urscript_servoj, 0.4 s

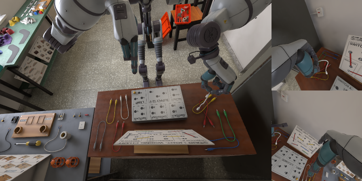R joints 115 33 -54 109 64 -110 58, 698 -79 475, 2 -2 -100, 100 3 2, 82, tips 21 -13 152, 21 124 154, 8 54 93. L joints -35 137 58 110 69 -84 128, 769 234 264, 18 -10 -98, -53 -85 -1, 0, tips 24 -48 134, 28 -64 136, 9 -56 79. Torso joints 464. Base. Camera 1030 -27 799, -49 -12 -86, 3 99 -16
servoj([2.0095, 0.5814, -0.9398, 1.9010, 1.1104, -1.9251, 1.0210]) # right
rq_move(80) # right
set_thumb([0.021, -0.013, 0.152]) # right
set_index([0.021, 0.124, 0.154]) # right
set_middle([0.008, 0.054, 0.093]) # right
servoj([-0.6093, 2.3947, 1.0147, 1.9159, 1.2086, -1.4705, 2.2259]) # left
rq_move(255) # left
set_thumb([0.024, -0.048, 0.134]) # left
set_index([0.028, -0.064, 0.136]) # left
set_middle([0.009, -0.056, 0.079]) # left
set_torso([0.464])
set_base([0.000, 0.000, 0.0000])

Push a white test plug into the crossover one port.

servoj([2.0116, 0.6753, -1.0750, 2.0396, 1.0490, -1.7162, 0.8918]) # right
rq_move(126) # right
set_thumb([0.021, 0.001, 0.154]) # right
set_index([0.022, 0.108, 0.155]) # right
servoj([-0.5983, 2.3961, 1.0171, 1.9444, 1.1669, -1.4210, 2.1453]) # left
set_thumb([0.025, -0.056, 0.129]) # left
set_index([0.030, -0.055, 0.130]) # left
set_middle([0.009, -0.056, 0.078]) # left
set_base([0.000, 0.000, -0.0003])
